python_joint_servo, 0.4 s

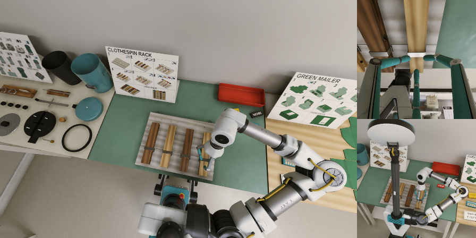R joints 128 49 -94 123 -55 97 15, 348 -124 900, -30 2 -95, -49 -86 14, 38, tips 0 -25 200, 23 14 200, -22 13 199. Torso joints 151. Base. Camera 281 4 1634, 35 7 -93, 18 -98 0
arm.servo_j([2.230, 0.863, -1.646, 2.141, -0.955, 1.686, 0.267])
arm.gripper.move(0.038)
arm.move_thumb(0.000, -0.025, 0.200)
arm.move_index(0.023, 0.014, 0.200)
arm.move_middle(-0.022, 0.013, 0.199)
torso.move(0.151)
base.move(0.000, 0.000, 0.000)

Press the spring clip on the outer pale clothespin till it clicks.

arm.servo_j([2.280, 0.879, -1.612, 2.265, -1.067, 1.635, 0.356])
arm.gripper.move(0.032)
arm.move_thumb(0.000, -0.024, 0.200)
arm.move_index(0.020, 0.012, 0.199)
arm.move_middle(-0.020, 0.012, 0.199)
